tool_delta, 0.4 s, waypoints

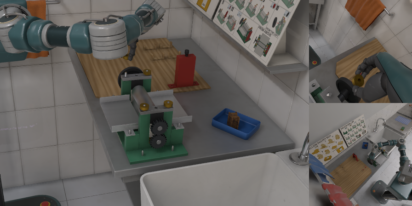R -64 670 1462, -1 100 0, -66 -1 75, 22, tips 14 28 124, 24 65 125, 6 64 125, -10 43 56, -22 42 51. Base. Camera 1739, 3 51 86, 100 -6 0

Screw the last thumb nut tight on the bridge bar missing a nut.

R505489500500500464485t501515496i499493498m500491497r500500500l500500500 B500500500
